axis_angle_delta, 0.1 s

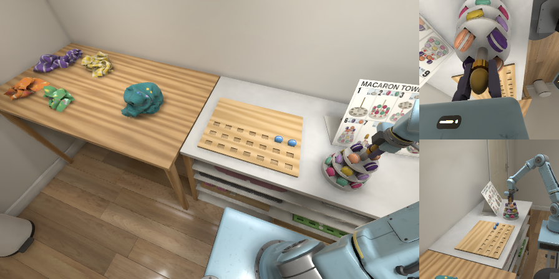R 493 -215 180, 0 0 -100, -100 7 0, 27. Base. Camera 7 209 712, 54 20 -82, 34 -94 0

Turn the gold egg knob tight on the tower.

position: 0.1 0.6 -0.2; rotation: -0.01 0.00 -1.00 26.8; gripper: 0.0
base: 0.0 0.0 0.0
